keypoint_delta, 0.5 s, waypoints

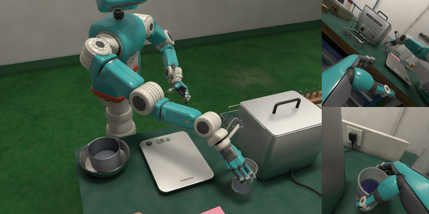R 231 568 502, 62 78 0, 14 -11 -98, 60, tips 10 -11 80, 14 60 83, 3 58 83, -8 58 80, -18 57 72. L 60 580 888, -45 4 -89, -89 -14 44, 63, tips 10 8 81, 14 -69 82, 3 -70 83, -8 -70 80, -19 -69 68. Camera 641, 0 58 81, 100 0 0

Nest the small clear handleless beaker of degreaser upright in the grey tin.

R486478498503498477497503522t501529503i499483499m500487497r500495500l500499500 L500500500
